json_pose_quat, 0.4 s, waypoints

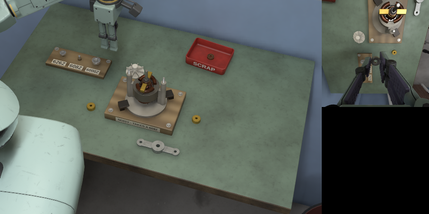R 698 -152 192, 0 0 -100, -98 21 0, 20. Base. Camera -308 -344 1166, 63 3 -78, 8 -100 3
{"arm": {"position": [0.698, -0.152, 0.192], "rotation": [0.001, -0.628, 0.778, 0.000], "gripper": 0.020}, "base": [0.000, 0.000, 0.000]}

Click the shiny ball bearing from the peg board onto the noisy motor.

{"arm": {"position": [0.633, -0.249, 0.198], "rotation": [0.000, -0.629, 0.778, 0.000], "gripper": 0.000}}
